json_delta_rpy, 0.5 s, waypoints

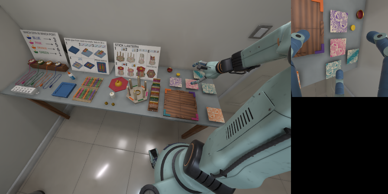R 402 -248 282, 57 5 -82, 58 -74 36, 111, tips 0 -67 149, 54 31 149, -54 31 149. Base. Camera 40 192 725, 53 -13 -84, -24 -97 0

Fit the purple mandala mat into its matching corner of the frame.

{"arm": {"position": {"x": 36.9, "y": -10.8, "z": -59.0}, "rotation": {"roll": -21.3, "pitch": 17.6, "yaw": 27.7}, "grip": 0.92, "thumb": {"thumb_x": 0.0, "thumb_y": -6.5, "thumb_z": -2.2}, "index": {"index_x": 9.1, "index_y": 5.1, "index_z": -2.9}, "middle": {"middle_x": -9.1, "middle_y": 5.1, "middle_z": -2.9}}, "base": {"forward": -0.3, "left": -0.2, "turn_left": 0.0}}
